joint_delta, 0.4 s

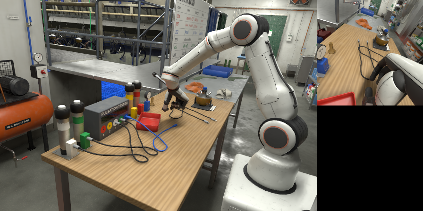R joints 22 25 104 -65 53 111, 603 -345 70, 27 -5 -96, -28 -96 -3, 10, tips 25 44 154, 25 89 156, 9 62 106, -14 57 94, -30 55 85. Torso joints 503. Base. Camera 171 740 531, 39 -85 -35, -89 -44 8

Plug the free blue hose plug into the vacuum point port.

R452562399530763626499t500500500i500500500m500500500l500500500 B500500500
